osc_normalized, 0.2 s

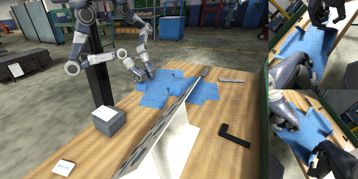R 310 -98 49, -10 -3 -99, 97 23 -10, 15, tips 17 25 106, 18 65 107, 6 43 74, -10 40 66, -22 39 60. L 324 70 1, -8 5 -100, -82 56 9, 17, tips 17 -24 107, 17 -68 108, 6 -44 74, -10 -40 66, -21 -39 60. Base. Camera 639 -868 521, -37 77 -53, 92 38 -8

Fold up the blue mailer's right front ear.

[0.003, 0.045, -0.115, -0.006, 0.004, 0.189, 0.66, 0.000, 0.000, 0.000, -0.002, 0.017, 0.004, 0.000, 0.000, 0.000, 0.000, 0.000, 0.000, 0.000, 0.000, 0.000, 0.000, 0.000, 0.000, 0.000, 0.000, 0.000, 0.56, 0.000, 0.000, 0.000, 0.000, 0.000, 0.000, 0.000, 0.000, 0.000, 0.000, 0.000, 0.000, 0.000, 0.000, 0.000, 0.000, 0.000, 0.000]
